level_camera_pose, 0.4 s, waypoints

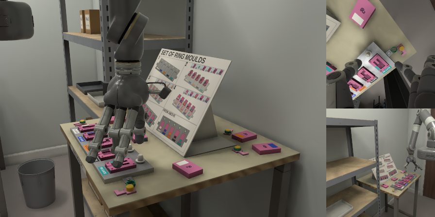R -84 297 689, -1 100 -3, -32 -4 -95, 92, tips 0 -65 176, 30 122 159, 0 51 178, -30 125 157. Base. Camera 376, 0 28 96, 100 0 0
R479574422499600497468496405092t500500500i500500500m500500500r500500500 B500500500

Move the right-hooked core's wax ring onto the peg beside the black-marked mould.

R480576416498600498424497435059t500515499i500502498m500480482
